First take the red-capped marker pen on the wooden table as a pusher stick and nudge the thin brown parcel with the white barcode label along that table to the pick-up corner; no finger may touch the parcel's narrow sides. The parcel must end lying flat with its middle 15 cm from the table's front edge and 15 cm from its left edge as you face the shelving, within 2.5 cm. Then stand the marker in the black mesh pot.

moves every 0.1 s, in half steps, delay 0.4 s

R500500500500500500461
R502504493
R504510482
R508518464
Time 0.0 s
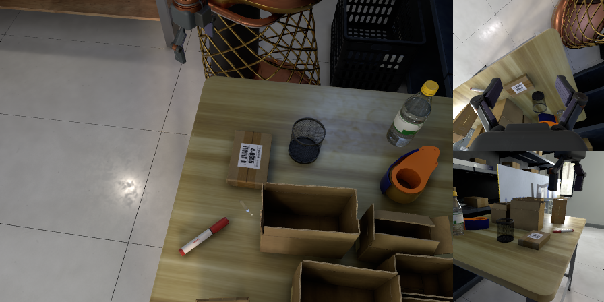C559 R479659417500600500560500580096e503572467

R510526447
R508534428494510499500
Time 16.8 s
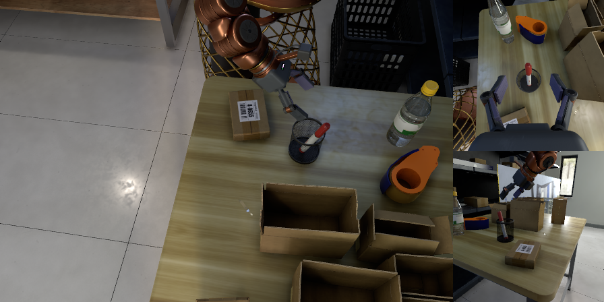C559 R542668383569570482475499403080e505596447

hold
hold
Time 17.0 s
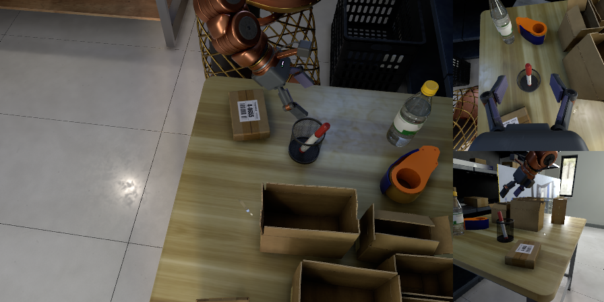C559 R541666383569570482475500403080e505595447

hold
hold
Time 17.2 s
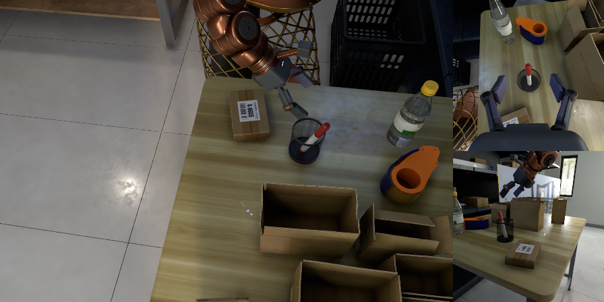C559 R542667383569570482475500403080e505595447

hold
hold
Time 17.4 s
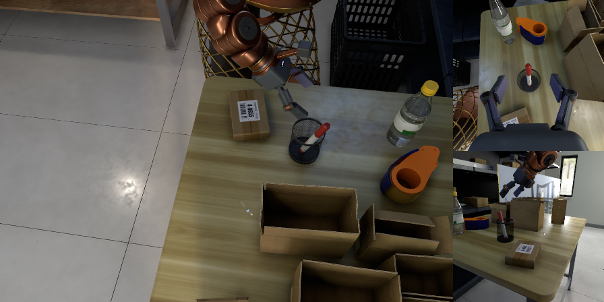C559 R542667383569570482475500403080e505595447

hold
hold
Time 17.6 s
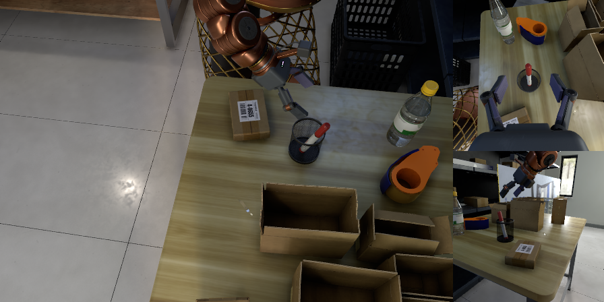C559 R542667383569570482475500403080e505596447

hold
hold
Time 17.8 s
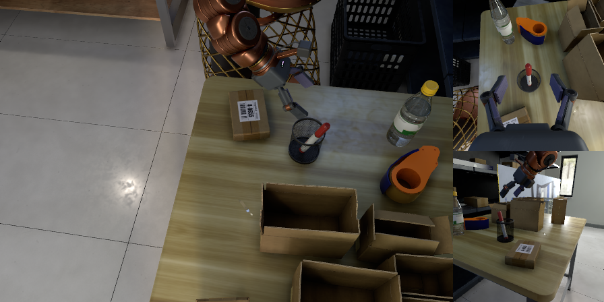C559 R542667383569570482475500403080e505595447

done
